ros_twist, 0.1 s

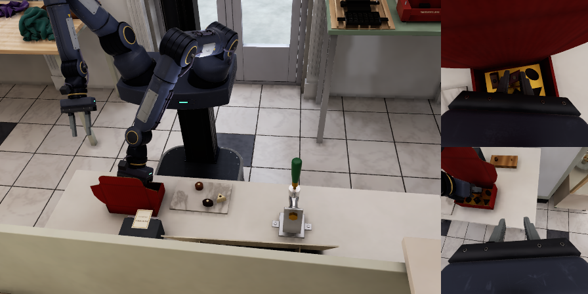R 437 -243 942, 63 14 -77, 21 -98 -1, 40. L 602 -31 803, 51 -12 -85, -23 -97 0, 21. Base. Camera 1373 472 1835, -70 -17 -69, -16 98 -7

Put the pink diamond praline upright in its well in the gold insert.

right_twist: {linear: {x: 0.000, y: 0.000, z: 0.000}, angular: {x: 0.00, y: 0.00, z: 0.00}}
right_gripper: {position: 0.040}
left_twist: {linear: {x: 0.001, y: 0.001, z: -0.039}, angular: {x: 0.01, y: 0.03, z: 0.01}}
left_gripper: {position: 0.036}
cmd_vel: {linear: {x: 0.000, y: 0.000}, angular: {z: 0.00}}
